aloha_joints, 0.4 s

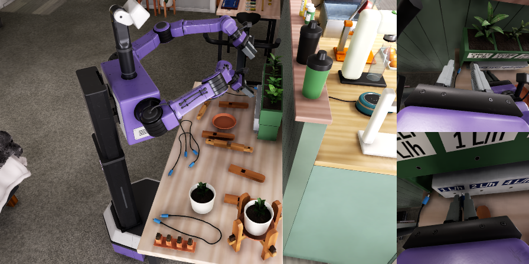R joints 107 -1 56 69 45 89 82, 667 -47 57, 62 -39 -68, -54 -84 0, 11. L joints 105 24 84 57 98 61 -34, 736 71 217, 50 -53 -68, -73 -69 0, 42. Torso joints 690. Base. Camera -194 -1201 1086, 32 66 -68, 90 -44 -1
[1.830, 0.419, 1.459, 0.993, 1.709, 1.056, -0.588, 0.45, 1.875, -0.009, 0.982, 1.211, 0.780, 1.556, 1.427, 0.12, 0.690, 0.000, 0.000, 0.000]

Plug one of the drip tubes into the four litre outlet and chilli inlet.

[1.631, 0.340, 1.464, 0.904, 1.716, 0.883, -0.622, 0.45, 1.914, 0.042, 0.980, 1.297, 0.778, 1.571, 1.442, 0.00, 0.690, 0.000, 0.000, 0.000]
